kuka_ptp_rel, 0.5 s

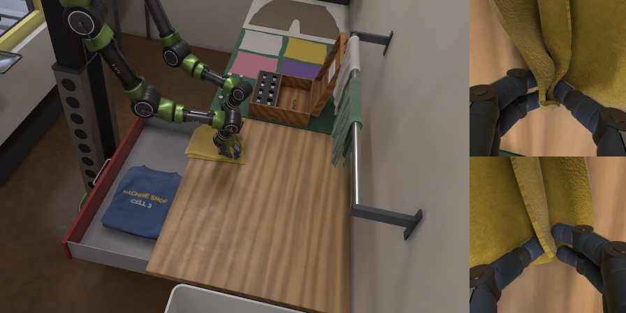R joints -11 21 65 9 -104 -2, 593 -85 847, 34 24 -91, 92 13 37, 6, tips 0 -10 145, 12 12 147, -12 15 146. L joints -16 23 63 6 -111 14, 567 78 850, 24 -1 -97, -97 5 -24, 0, tips 0 10 147, 12 -7 146, -12 -7 145. Torso joints 736. Base. Camera 767 -1342 2128, -9 70 -71, 97 21 9

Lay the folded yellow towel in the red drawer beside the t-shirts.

R: PTP_REL {A1 0.00, A2 -0.54, A3 0.60, A4 0.00, A5 -0.07, A6 0.02}
R: GRIP(0.0)
R: SET_thumb({thumb_x 0.0, thumb_y 7.1, thumb_z 0.5})
R: SET_index({index_x 0.0, index_y -7.0, index_z -0.1})
R: SET_middle({middle_x 0.0, middle_y -5.1, middle_z 0.1})
L: GRIP(0.0)
